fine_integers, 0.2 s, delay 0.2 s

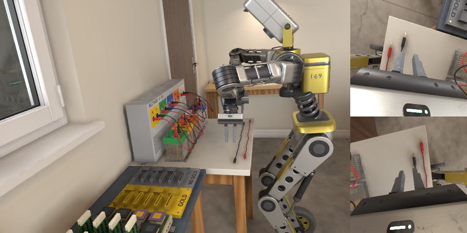R 293 -193 99, 3 -42 -91, -100 -5 -1, 22. L 300 230 87, 1 38 -92, 100 3 3, 22. Base. Camera 144 1418 579, 31 -91 -29, -95 -29 -11
29340,-19275,9884,20420,-19382,4618,2224,30000,22961,8715,-19777,-20478,-4216,2157,0,0,0

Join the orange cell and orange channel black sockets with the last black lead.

27397,-19138,6986,19874,-19738,4468,2223,28152,23436,6973,-19774,-19850,-4369,2157,-11,1,-1
